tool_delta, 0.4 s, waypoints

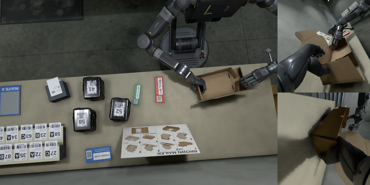R 395 1310 210, 17 65 -74, 97 -1 22, 3, tips 18 39 123, 17 56 124, 3 56 123, -12 55 121, -27 56 109. L 652 1208 272, -47 85 -23, 76 53 37, 54, tips 18 -15 124, 21 -84 125, 4 -84 125, -12 -84 121, -28 -86 109. Base. Camera 1339, 0 99 15, 100 0 0

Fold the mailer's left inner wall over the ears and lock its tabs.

R501502500500499501497t504538477i503482492m501493497r500497499l500500500 L485567444507502502487t498492500i500507500m500505500r500505500l500505500 B500500500
